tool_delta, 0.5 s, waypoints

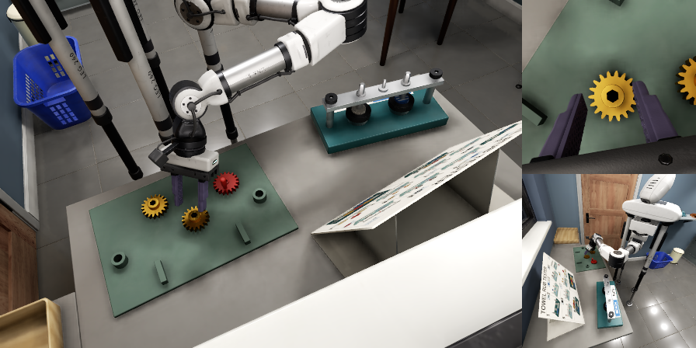R -219 683 440, -15 87 -46, -95 1 32, 46. Camera 1580, -8 80 59, 100 10 0

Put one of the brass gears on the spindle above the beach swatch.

R487501534
